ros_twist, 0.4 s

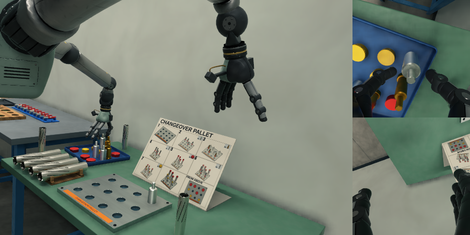R 563 -424 426, 35 0 -94, 1 100 0, 126, tips 0 -75 145, 23 74 147, 0 74 147, -23 74 147. L 559 578 79, -1 2 -100, 91 42 0, 45, tips 0 32 145, 23 -102 129, 0 -31 146, -23 -102 129. Base. Camera -30 -970 524, 56 81 -18, 83 -55 12

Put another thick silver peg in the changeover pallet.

right_twist: {linear: {x: 0.000, y: 0.000, z: 0.000}, angular: {x: 0.00, y: 0.00, z: 0.00}}
right_gripper: {position: 0.126}
right_thumb: {thumb_x: 0.000, thumb_y: 0.000, thumb_z: 0.000}
right_index: {index_x: 0.000, index_y: 0.000, index_z: 0.000}
right_middle: {middle_x: 0.000, middle_y: 0.000, middle_z: 0.000}
right_ring: {ring_x: 0.000, ring_y: 0.000, ring_z: 0.000}
left_twist: {linear: {x: -0.001, y: -0.001, z: -0.035}, angular: {x: 0.00, y: 0.00, z: 0.00}}
left_gripper: {position: 0.028}
left_thumb: {thumb_x: 0.000, thumb_y: -0.027, thumb_z: 0.001}
left_index: {index_x: 0.000, index_y: 0.000, index_z: 0.000}
left_middle: {middle_x: 0.000, middle_y: 0.025, middle_z: 0.001}
left_ring: {ring_x: 0.000, ring_y: 0.000, ring_z: 0.000}
cmd_vel: {linear: {x: 0.000, y: 0.000}, angular: {z: 0.000}}
